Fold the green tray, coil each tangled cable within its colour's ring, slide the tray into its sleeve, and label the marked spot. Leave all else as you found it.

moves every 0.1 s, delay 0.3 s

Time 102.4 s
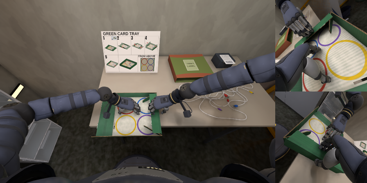C554 R530650322497600500400497500037t515519624i521570624m504572624r488575622l472577609e603543307 L488661327502600502400502499096t515508623i521395624m503393625r487393622l472397603e397591292 E500554

R503517502500500496500i499513503m499507503 Lm501503501
Ri499514502 Lt502499500m502503501
Ri500515502m500507502
Rm500507502
Ri500516501
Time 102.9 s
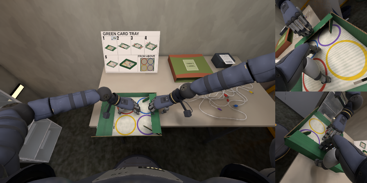C554 R530650322497600500400497500039t515519624i521571625m504574625r488575622l472577609e603543307 L487661327502600502400502499096t515509623i521395624m503394625r487393622l472397603e396591292 E500554

Ri499517501m500507502
hold
Ri499517501m500507502
Ri499518501
hold
R501517502i499518501
Ri499519501
Lt502499501
Ri499520501
Lt503499500
hold
Ri499521500
hold
Rm499506502
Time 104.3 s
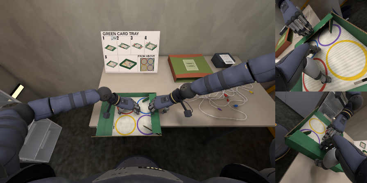C554 R530650322497600500400497499040t515519624i521573625m504575625r488575622l472577609e603543306 L487661327502600502400502499096t517509622i521395624m504394625r487393622l472397603e396591292 E500554

Ri499521500 Lm502502502
Ri499522500
Ri499522501m500505503
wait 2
Ri500516500 Lt501499500
Ri501513500m499505502 Lm501502501
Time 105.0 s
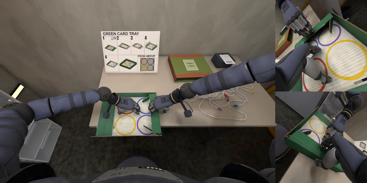C554 R530650322496600501400496499043t515519624i520579626m504575625r488575622l472577609e603543306 L487661327502600502400502499096t517509622i521395624m504394626r487393622l472397603e396591292 E500554

Ri501510500
Ri501507500
Ri501504500 Lm501503501
Ri501503500
Ri501501500
Ri501499500 Lt501499500
